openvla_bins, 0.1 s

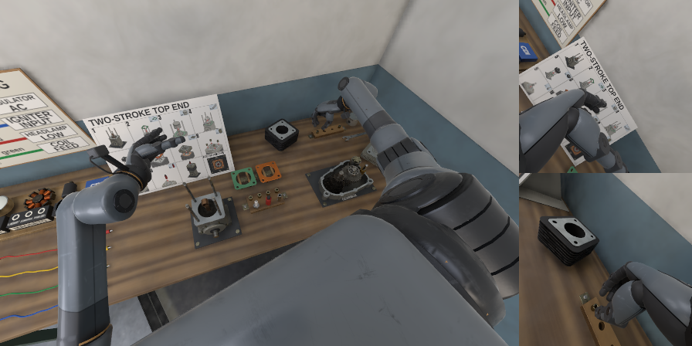R 271 -214 874, 1 56 83, -75 -54 37, 19, tips 17 29 124, 25 65 125, 6 65 124, -13 40 67. L -240 -95 522, 63 -59 51, 74 24 -63, 96, tips 17 13 122, 29 -106 123, 6 -107 125, -18 -107 121. Base. Camera 678, 0 -55 -83

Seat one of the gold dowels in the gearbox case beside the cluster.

128 131 133 128 129 129 52 128 128 128 128 128 128 128 128 128 128 128 128 128 128 128 128 128 128 255 128 128 128 128 128 128 128 128 128 128 128 128 128 128 128
